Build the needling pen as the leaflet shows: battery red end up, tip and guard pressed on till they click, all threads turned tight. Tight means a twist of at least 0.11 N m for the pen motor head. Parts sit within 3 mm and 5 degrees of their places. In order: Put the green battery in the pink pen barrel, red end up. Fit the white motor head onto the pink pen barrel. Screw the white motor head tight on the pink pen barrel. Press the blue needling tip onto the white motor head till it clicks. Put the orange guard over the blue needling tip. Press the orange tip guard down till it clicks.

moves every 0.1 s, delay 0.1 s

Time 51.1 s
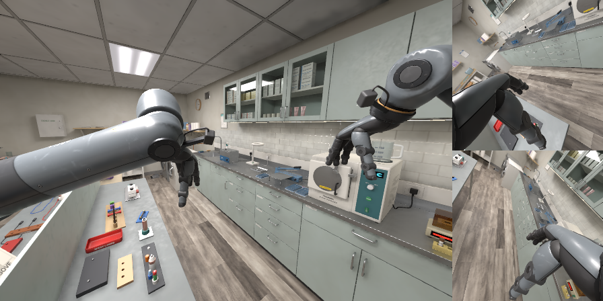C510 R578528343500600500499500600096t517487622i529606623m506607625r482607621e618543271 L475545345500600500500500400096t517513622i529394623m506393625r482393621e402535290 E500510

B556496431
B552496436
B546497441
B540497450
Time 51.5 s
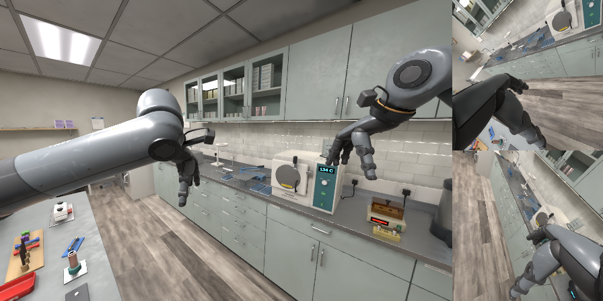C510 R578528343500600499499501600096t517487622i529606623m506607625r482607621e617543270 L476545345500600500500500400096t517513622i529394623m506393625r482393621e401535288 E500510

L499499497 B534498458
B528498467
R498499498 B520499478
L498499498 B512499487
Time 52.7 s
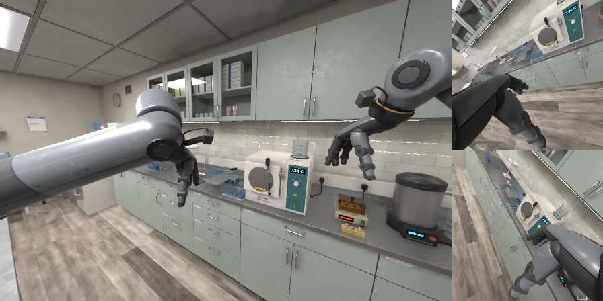C510 R578528344499600500499500600096t517487622i529606623m506607625r482607621e615543274 L475545345500600500500500400096t517513622i529394623m506393625r482393621e398535285 E500510

R498499500 L498500499 B541501529
B545501533
B549502535
R499501503 B554502536
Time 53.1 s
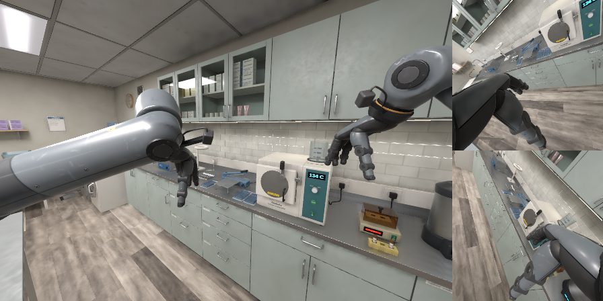C509 R578528344500600500499500600096t517487622i529606623m506607625r482607621e615543276 L475545345500600500500500400096t517513622i529394623m506393625r482393621e398535286 E500510

B558503538
B560503538
B563504539
B566504538
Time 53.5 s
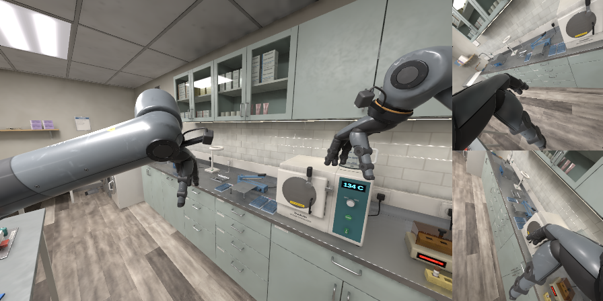C510 R578528344500600500499500600096t517487622i529606623m506607625r482607621e614543277 L475545345500600500500500400096t517513622i529394623m506393625r482393621e398535286 E500510

B568504538
R499500501 B569504537
B571504537
B572504536
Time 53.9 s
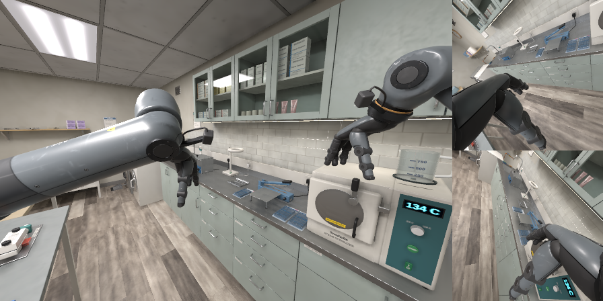C510 R578528344500600500499500600096t517487622i529606623m506607625r482607621e614543277 L475545345500600500500500400096t517513622i529394623m506393625r482393621e398535286 E500510

B571504536
B571504536
B570503535
B569503534
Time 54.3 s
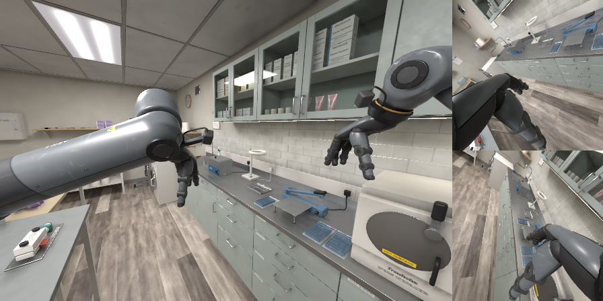C510 R578528344500600500499500600096t517487622i529606623m506607625r482607621e615543271 L475545345500600500500500400096t517513622i529394623m506393625r482393621e399535284 E500510

B567503535
B566503535
B563503532
B560503530
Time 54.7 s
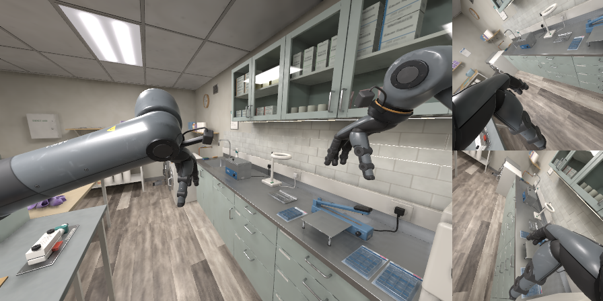C510 R578528344500600500499500600096t517487622i529606623m506607625r482607621e614543276 L475545345500600500500500400096t517513622i529394623m506393625r482393621e398535286 E500510

B556502528
B553502525
B549502524
B544502522
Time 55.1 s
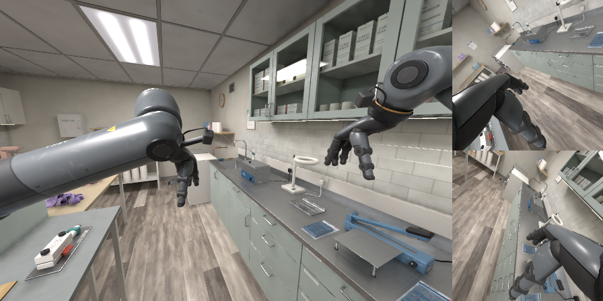C510 R578528344500600500499500600096t517487622i529606623m506607625r482607621e615543275 L475545345500600500500500400096t517513622i529394623m506393625r482393621e398535285 E500510

B540501518
R500499497 L500499498 B535501514
B530501512
B524501510
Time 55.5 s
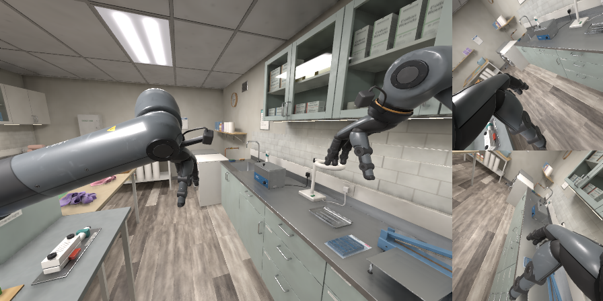C510 R578528344500600499499501600096t517487622i529606623m506607625r482607621e615543273 L475545345500600500500500400096t517513622i529394623m506393625r482393621e399535284 E500510

B519500506
B513500503
B508500502
B503500503
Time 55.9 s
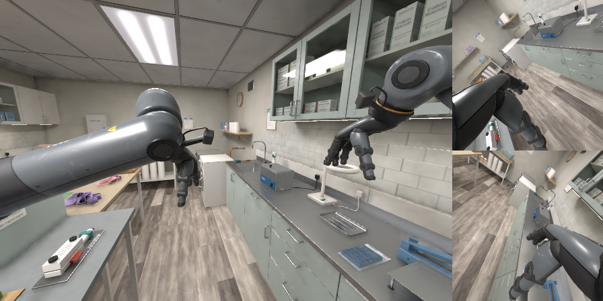C510 R578528344500600499499501600096t517487622i529606623m506607625r482607621e616543271 L475545345500600500500500400096t517513622i529394623m506393625r482393621e399535284 E500510

B500500506
B499500513
B499500523
R498500501 B499500531
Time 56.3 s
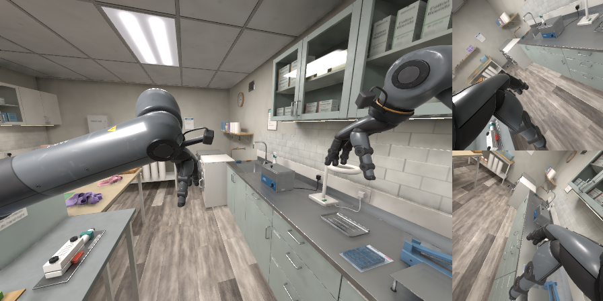C509 R578528344499600500499500600096t517487622i529606623m506607625r482607621e615543273 L475545345500600500500500400096t517513622i529394623m506393625r482393621e398535283 E500510

L497501501 B499500537
R498500501 B499500541
R499499500 B498500547
B498500552
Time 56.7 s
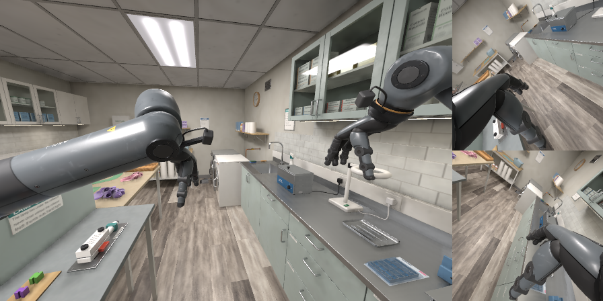C510 R578528344500600500499500600096t517487622i529606623m506607625r482607621e616543271 L475545345500600500500500400096t517513622i529394623m506393625r482393621e399535284 E500510

B498500558
R498500500 B498500564
L498500500 B497500569
B497500573
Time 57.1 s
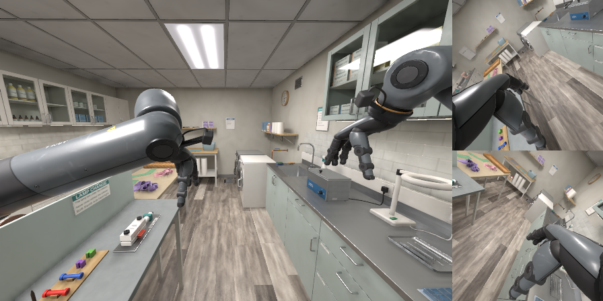C510 R577528344499600500499500600096t517487622i529606623m506607625r482607621e614543275 L475545345500600500500500400096t517513622i529394623m506393625r482393621e397535281 E500510

B497500576
B497500580
B497500582
B497500584
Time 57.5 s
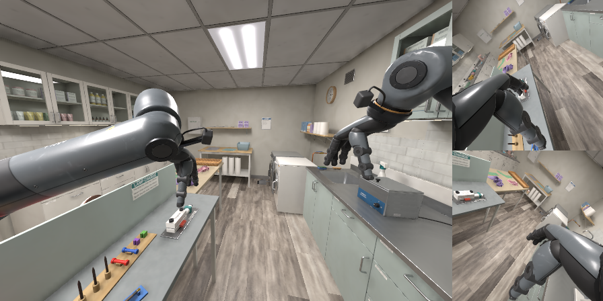C510 R577528344500600500499500600096t517487622i529606623m506607625r482607621e615543272 L474545345500600500500500400096t517513622i529394623m506393625r482393621e399535284 E500510

B496500585
B496500586
B497500586
B497500585
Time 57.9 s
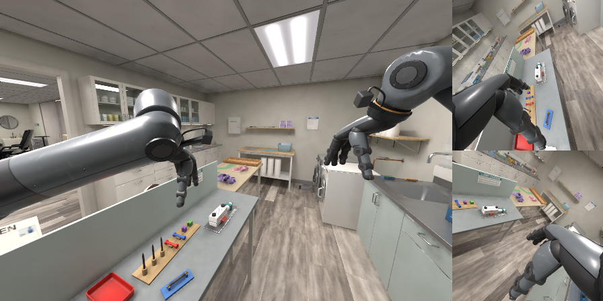C510 R577528344500600500499500600096t517487622i529606623m506607625r482607621e613543275 L474545345500600500500500400096t517513622i529394623m506393625r482393621e397535280 E500510

B496500583
L500500500 B496500581
B497500579
B497500576
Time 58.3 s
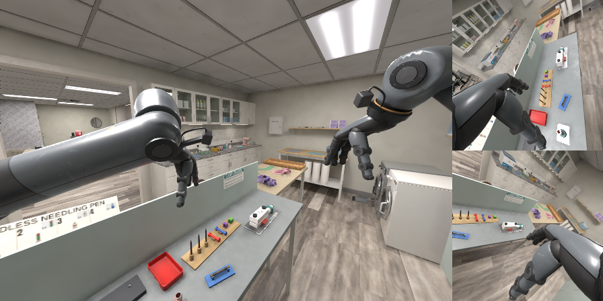C510 R577528344500600500499500600096t517487622i529606623m506607625r482607621e614543275 L474545345500600500500500400096t517513622i529394623m506393625r482393621e397535280 E500510

B497500571
B497501566
B498501561
B498501556
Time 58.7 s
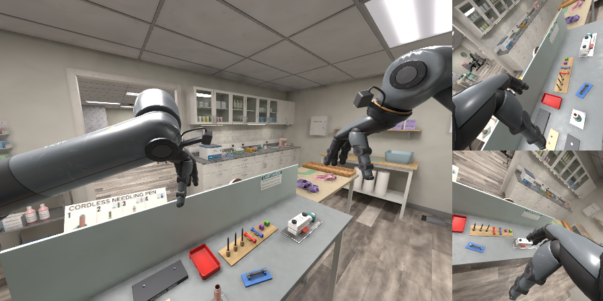C510 R577528344500600500499500600096t517487622i529606623m506607625r482607621e614543274 L474545345500600500500500400096t517513622i529394623m506393625r482393621e398535281 E500510

L501500500 B498501549
R501500499 L501500500 B498501543
B498501536
B498501530
